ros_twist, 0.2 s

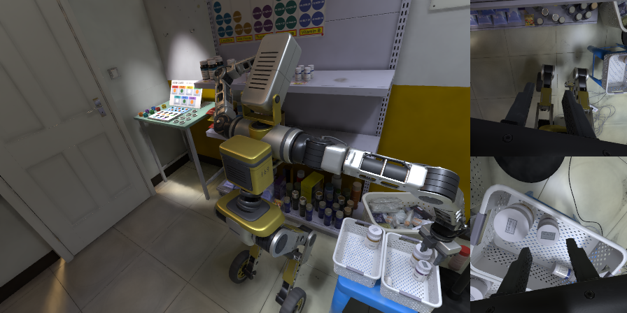R 265 -588 559, 0 0 -100, -61 -79 0, 48. L 340 136 1070, 0 0 -100, -12 -99 0, 39. Base. Camera -537 -496 1448, 55 65 -53, 69 -71 -15

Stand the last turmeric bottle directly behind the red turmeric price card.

right_twist: {linear: {x: -0.004, y: 0.014, z: -0.161}, angular: {x: 0.00, y: 0.00, z: 0.18}}
right_gripper: {position: 0.048}
left_twist: {linear: {x: 0.000, y: 0.000, z: 0.000}, angular: {x: 0.00, y: 0.00, z: 0.00}}
left_gripper: {position: 0.039}
cmd_vel: {linear: {x: 0.000, y: 0.000}, angular: {z: 0.00}}
